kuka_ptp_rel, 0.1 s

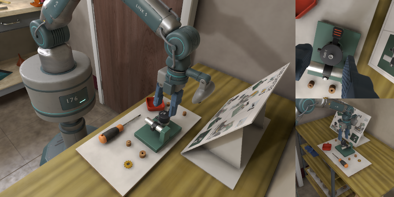R joints -13 41 77 0 61 97, 665 146 126, 1 0 -100, 99 10 1, 52. Torso joints 130. Base. Camera 978 -271 585, -56 54 -62, 66 75 5

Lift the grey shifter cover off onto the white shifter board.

PTP_REL {A1 0.06, A2 0.29, A3 0.18, A4 0.00, A5 -0.47, A6 -0.06}
